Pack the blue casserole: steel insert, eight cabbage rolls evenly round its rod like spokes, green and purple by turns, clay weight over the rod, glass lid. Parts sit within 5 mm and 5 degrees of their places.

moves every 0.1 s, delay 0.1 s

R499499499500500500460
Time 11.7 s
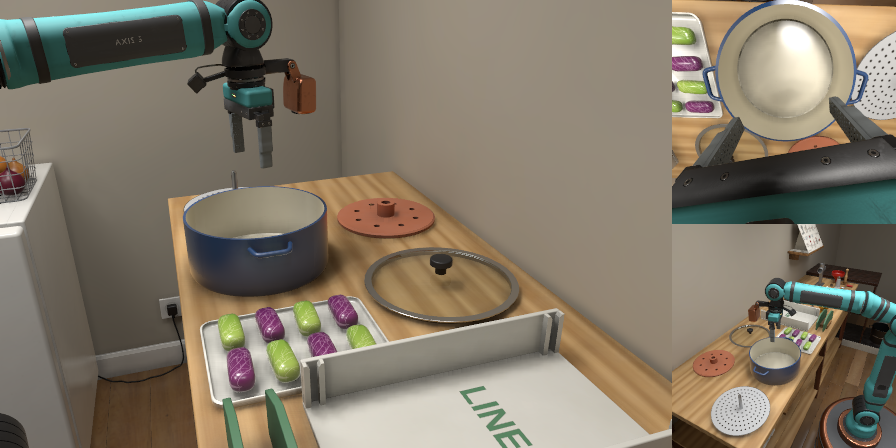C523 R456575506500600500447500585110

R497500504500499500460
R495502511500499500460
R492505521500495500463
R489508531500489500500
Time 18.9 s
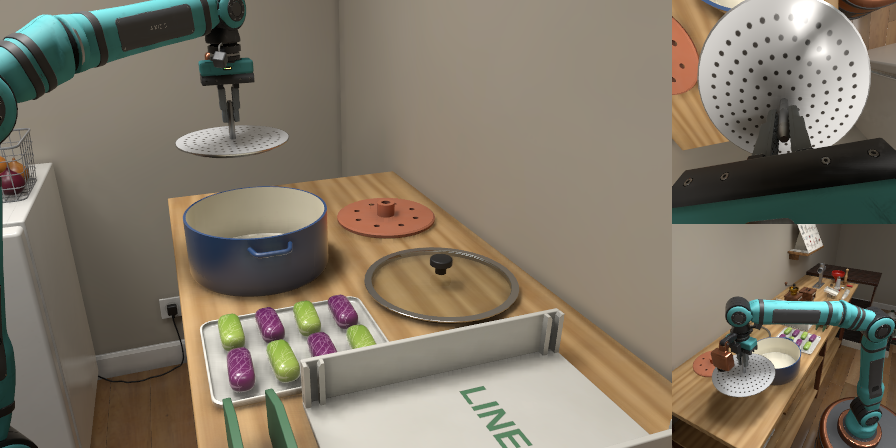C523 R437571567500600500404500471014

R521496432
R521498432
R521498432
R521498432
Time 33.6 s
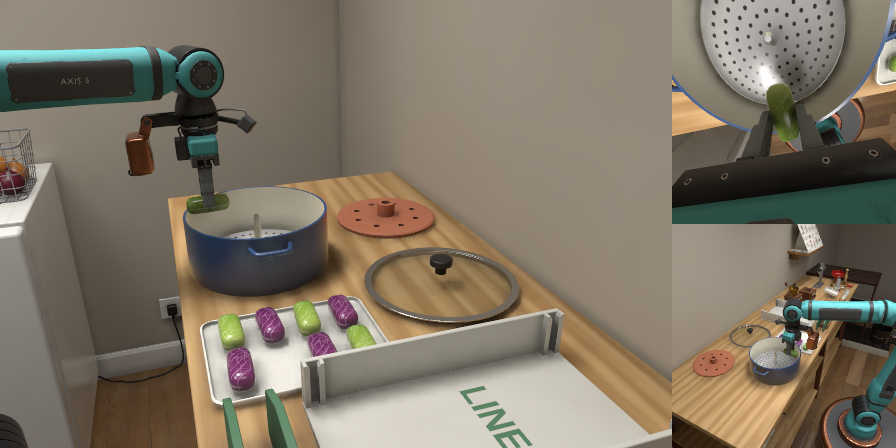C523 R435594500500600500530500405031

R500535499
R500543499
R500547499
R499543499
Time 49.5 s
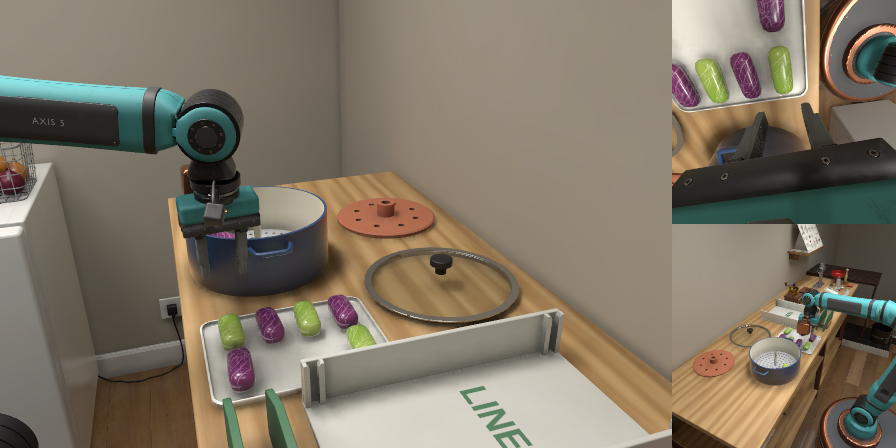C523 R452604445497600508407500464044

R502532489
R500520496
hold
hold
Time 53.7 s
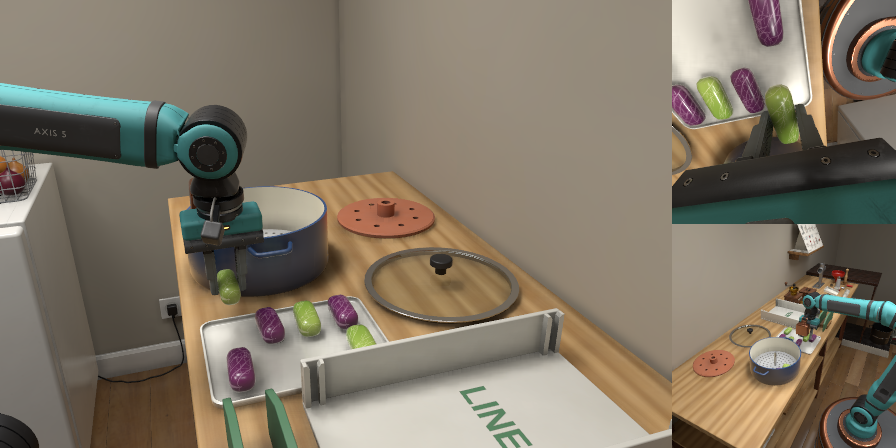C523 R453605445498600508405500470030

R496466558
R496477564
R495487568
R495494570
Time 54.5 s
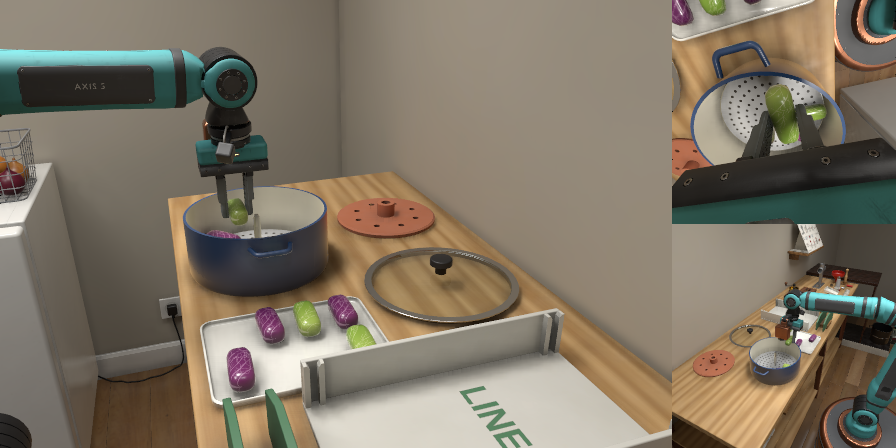C523 R451593487498600508405500470030

R496500571
R495500571
R496500568
R496500561
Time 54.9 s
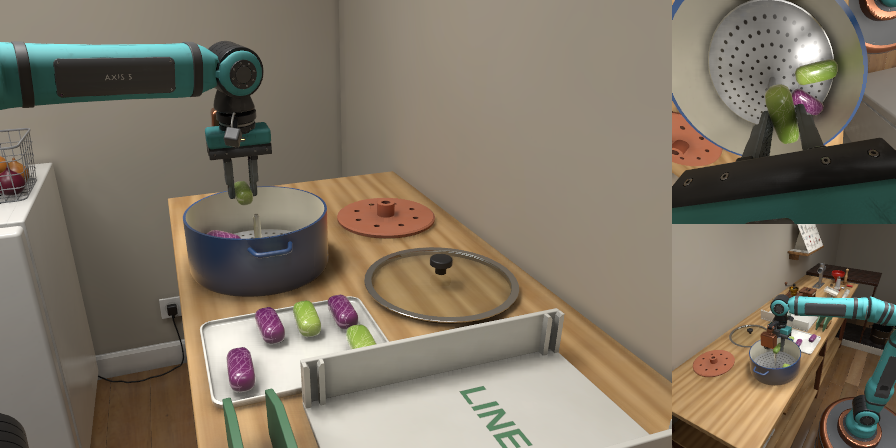C523 R450593510498600508405500470030

R497500549
R497500536
R498500521
hold
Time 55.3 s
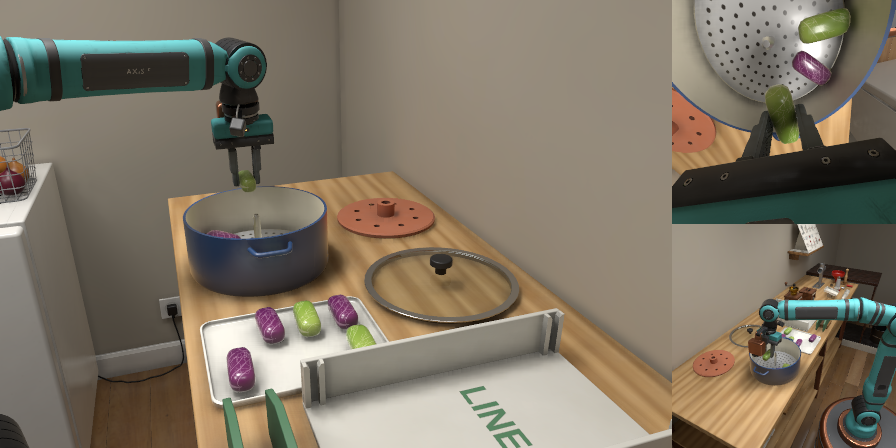C523 R449593526498600508405500470030

R500499503
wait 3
R499499499
hold
hold
R500505498
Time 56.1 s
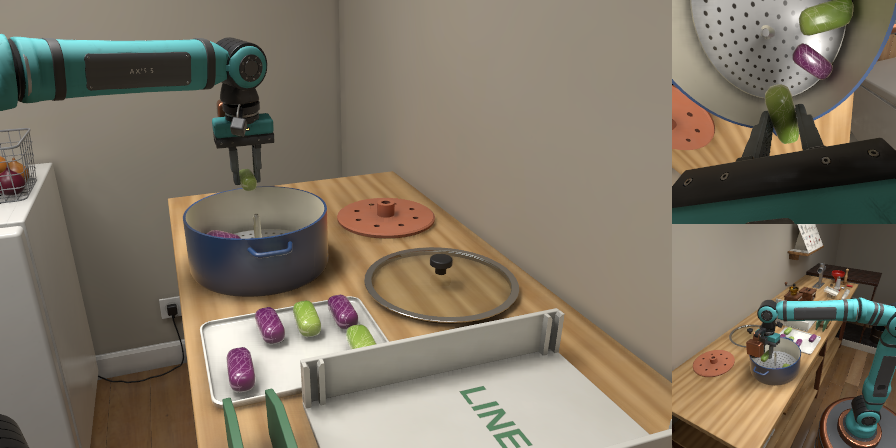C523 R449593527498600508405500470030

R500514498
R500527498
R499538498
R499546498
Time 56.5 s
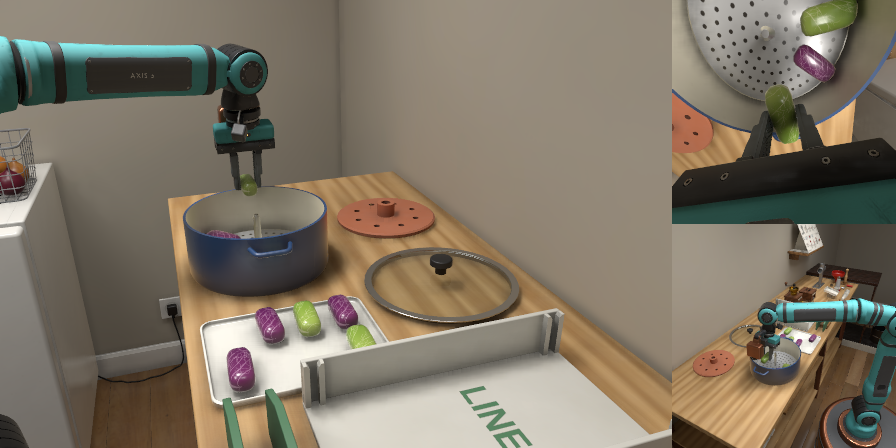C523 R449596527498600508405500470030

R499550499
R499546499
R499538499500501500500
R499527499
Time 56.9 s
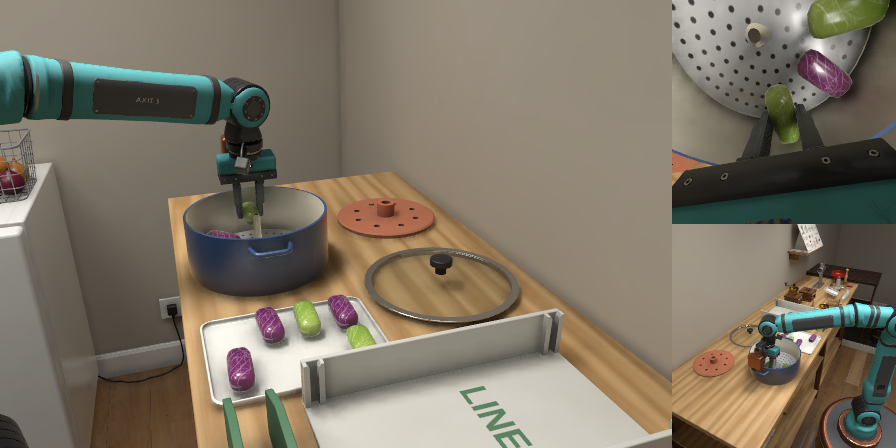C523 R449613527497600508405500470030

R499518499
R500510499
R500504499
hold
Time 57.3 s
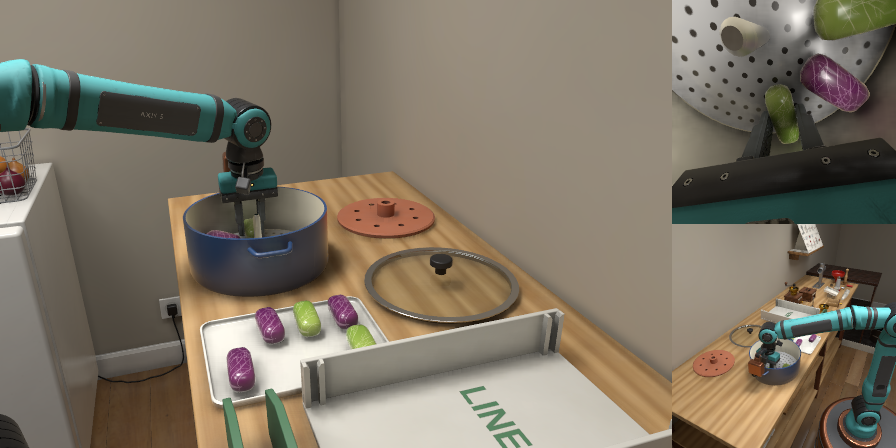C523 R449621527498600508404500471030

hold
R499500499500500500514
hold
hold
hold
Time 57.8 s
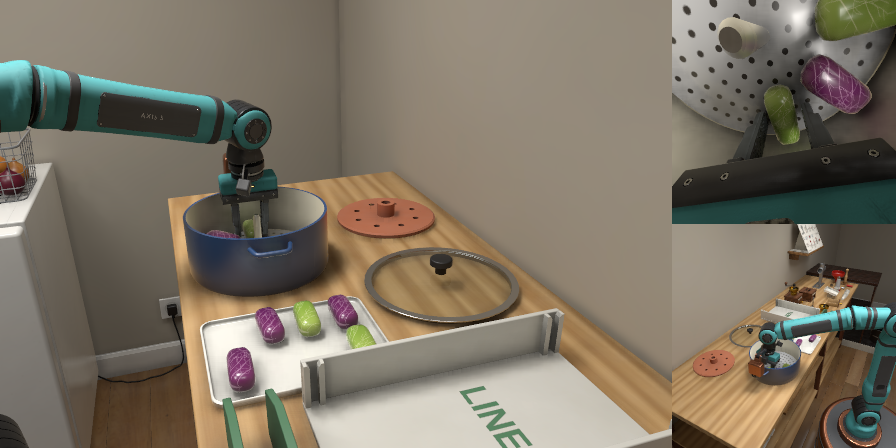C523 R449621527497600508404500471044

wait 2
R500490500
R500480499
R502464496
R505452490
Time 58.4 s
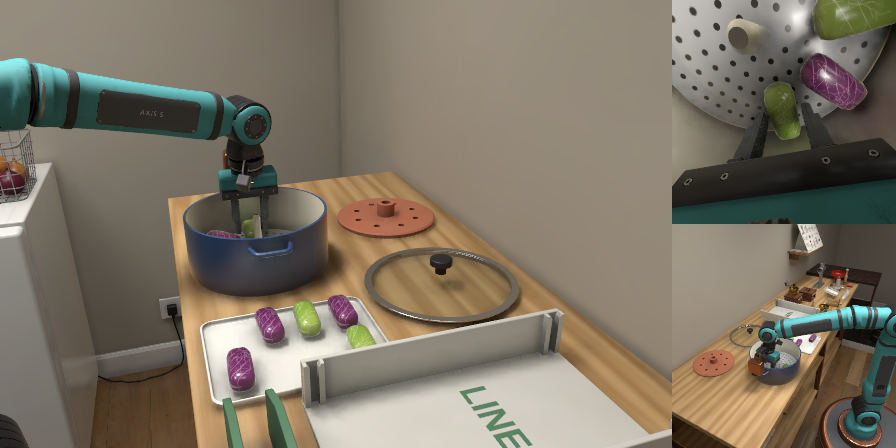C523 R449618527497600508404500471044

R512446478499500500500
R520447466
R528457454498499500500
R534468446498499499500
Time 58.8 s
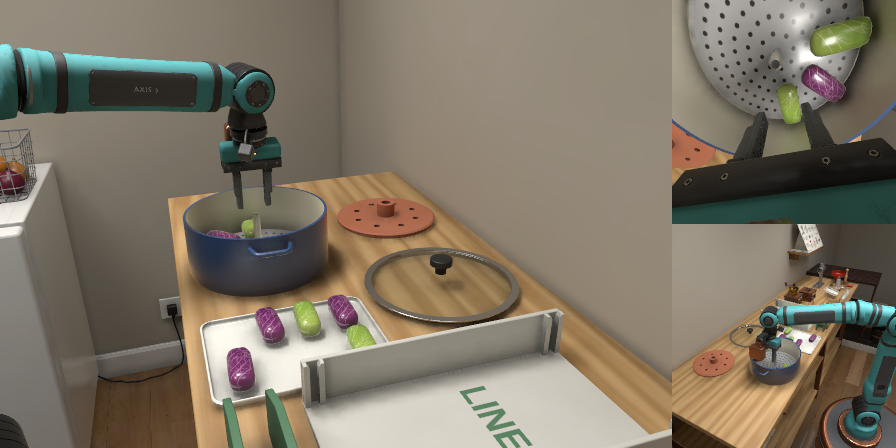C523 R454601520497600508404500470044

R537481441
R538490438497500499500
R539496437
R539499437497500499500
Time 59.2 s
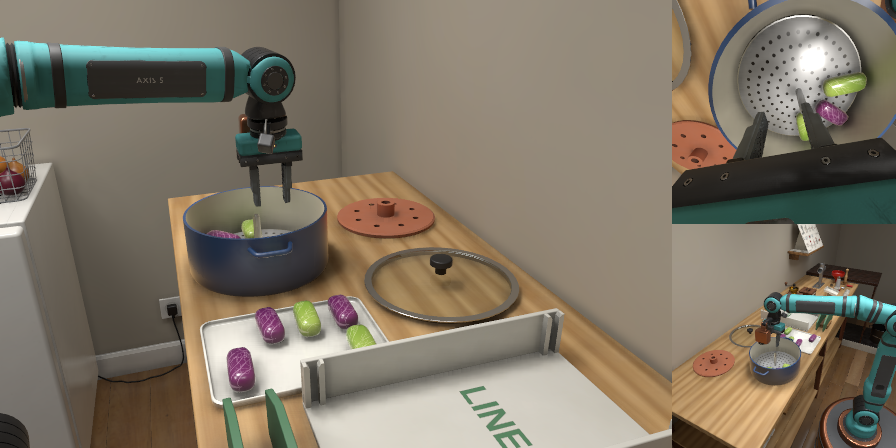C523 R466595501498600506405500470044

R539501437
R539503437497500499500
R539506437497500499500
R539511437497500499500
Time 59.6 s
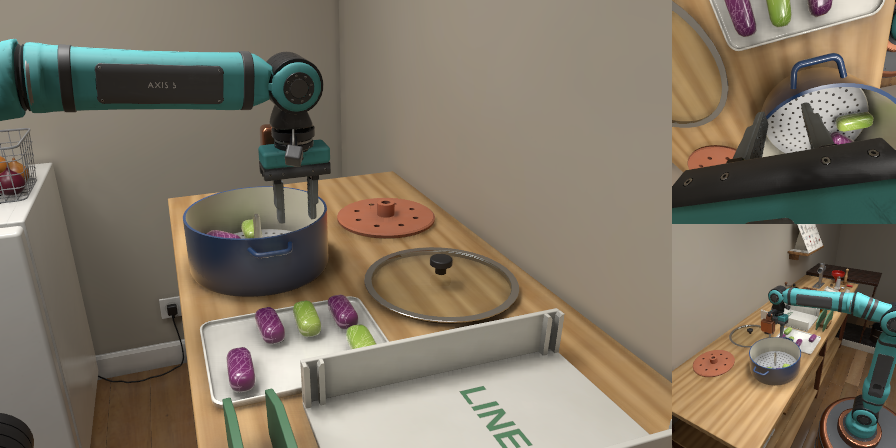C523 R479595480499600504405500470044

R538519439497500499500
R535527443
R529537452498500499500
R523544463498500499500
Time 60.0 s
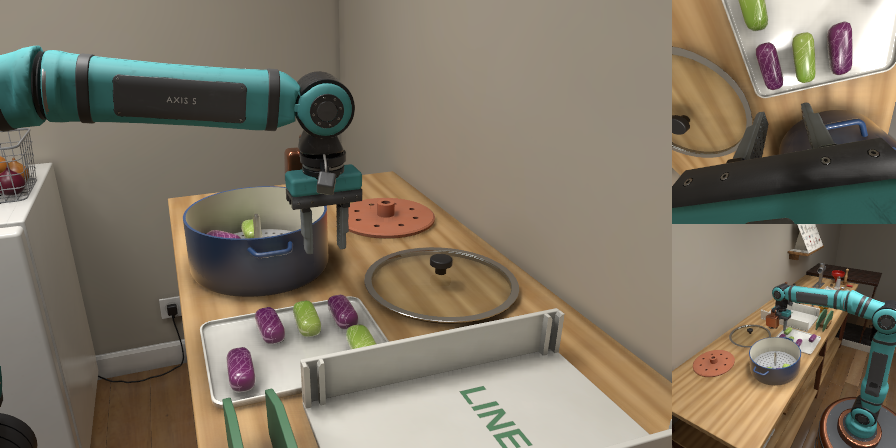C523 R491602461499600502405500470044

R514542477
R507534488
R502521495
hold
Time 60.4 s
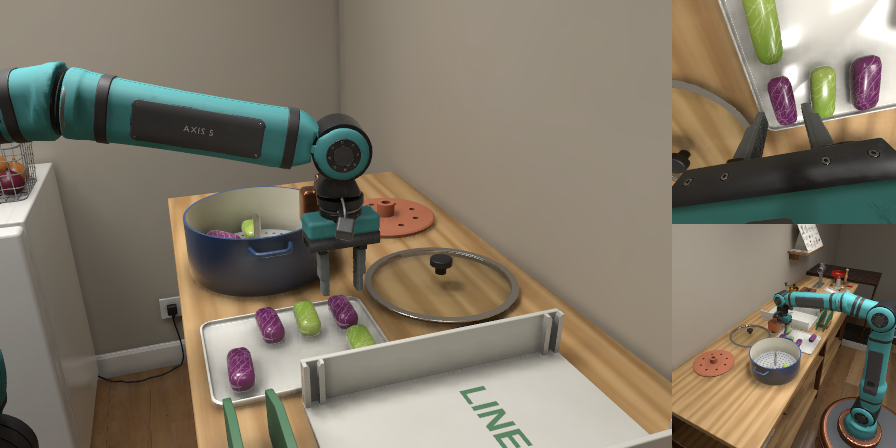C523 R496614453499600500405500470044

hold
hold
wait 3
R498498502
hold
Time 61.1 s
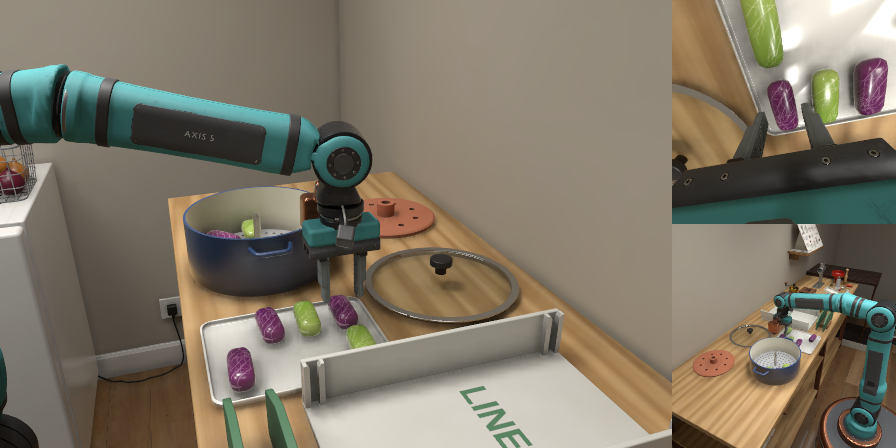C523 R496616452500600500405500470044

hold
hold
hold
R499505500
R499511501
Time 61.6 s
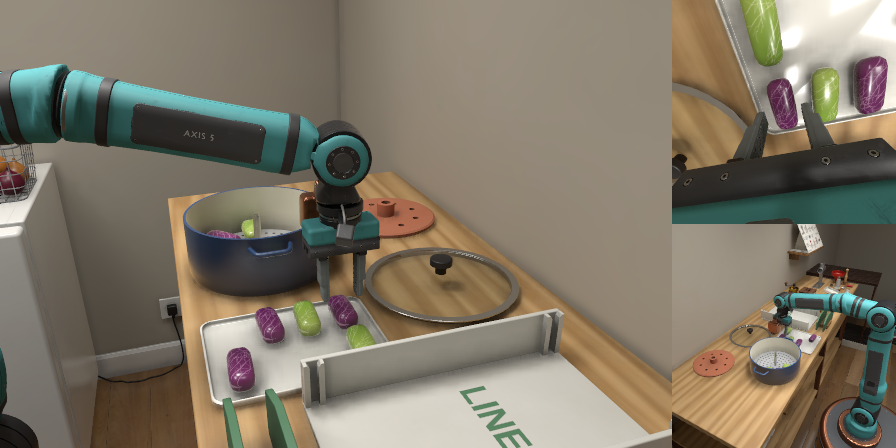C523 R496616453500600500405500470044

R499517501
R499519501500500500497
R498518500500500500496
R499514500
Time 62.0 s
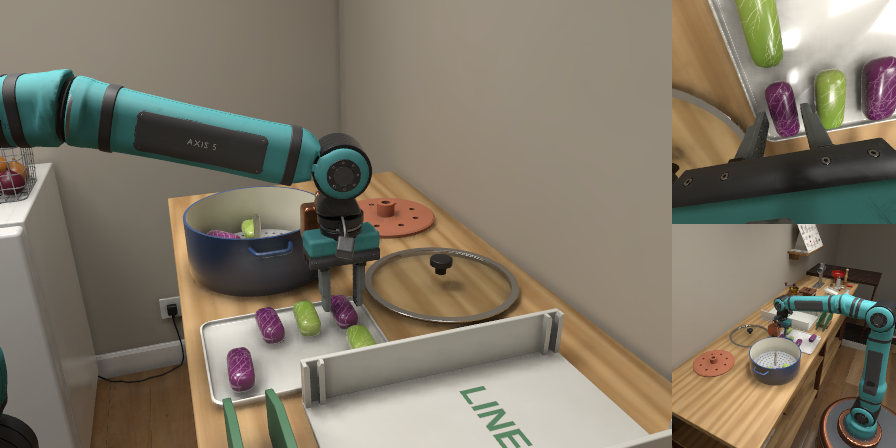C523 R496622453500600500405500470040

R499508500500500500497
hold
R499501500500500499497
hold
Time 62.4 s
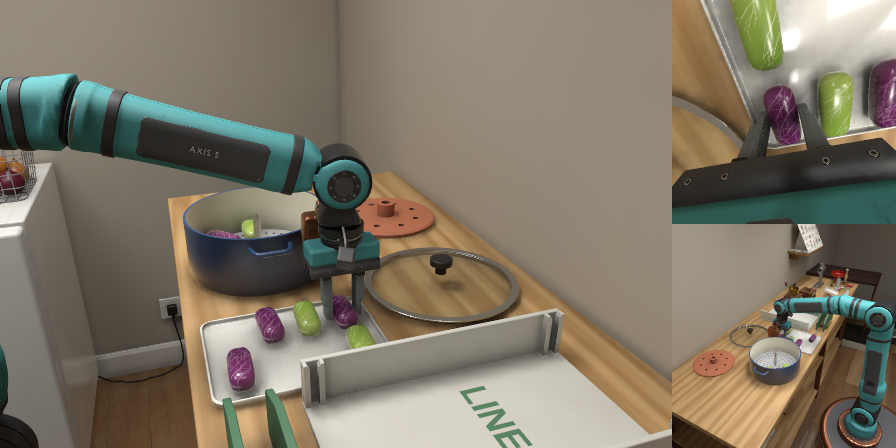C523 R496625453500600500405500470036

hold
R499499500500500500497
hold
hold
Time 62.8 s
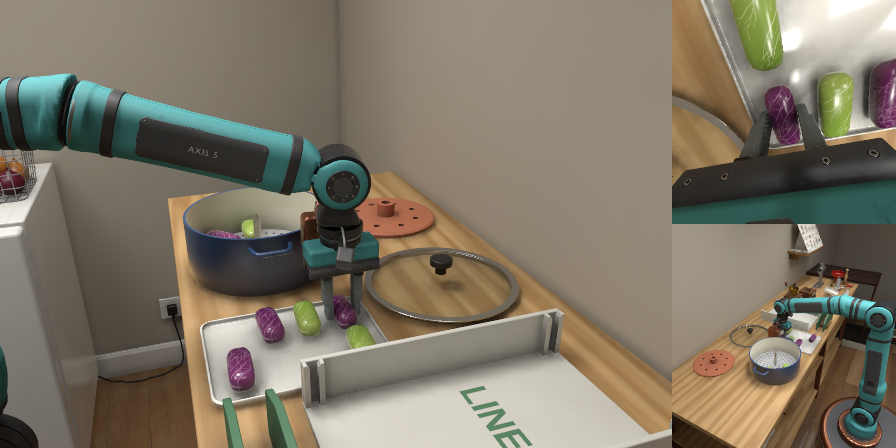C523 R496625453500600500405500470033

hold
R498499501500500500497
R498499501500500500496
R499499500500500500508
R499499500
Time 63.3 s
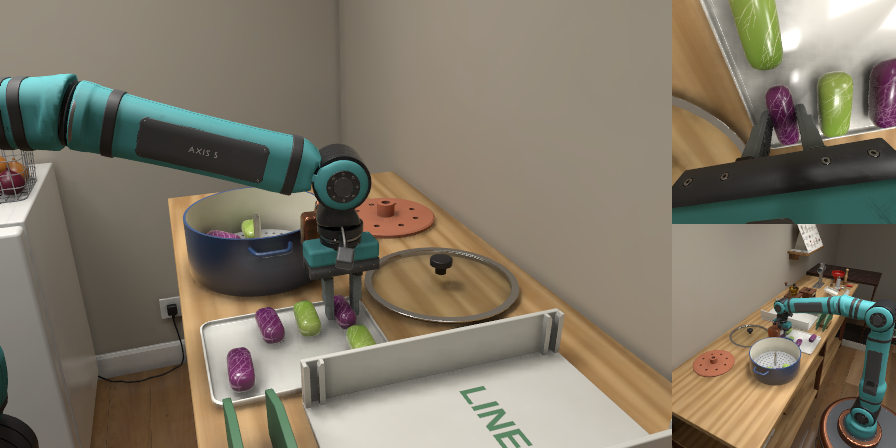C523 R496625453500600500405500470030

R499499500500500500508
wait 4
R499491500
R499481500
R498465501
